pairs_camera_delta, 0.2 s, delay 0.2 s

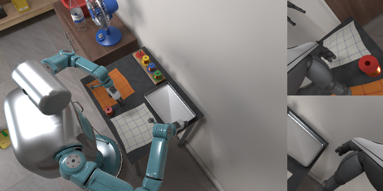R 162 181 1073, 2 46 89, 84 -49 24, 96, tips 15 -12 123, 21 106 124, 4 106 125. L -171 35 1291, 2 46 89, -75 -58 31, 86, tips 15 4 124, 21 -97 125, 4 -97 125. Base. Camera 1250, -2 -46 -89

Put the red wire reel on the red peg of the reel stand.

R: position x=+0 y=+0 z=+0 | L: position x=-54 y=+43 z=-11 rotation rx=-0.2 ry=+2.3 rz=+4.9 grip=+1 thumb thumb_x=+0 thumb_y=+0 thumb_z=+0 index index_x=+0 index_y=+0 index_z=+0 middle middle_x=+0 middle_y=+0 middle_z=+0 | base forward=+0 left=+0 turn_left=+0.0
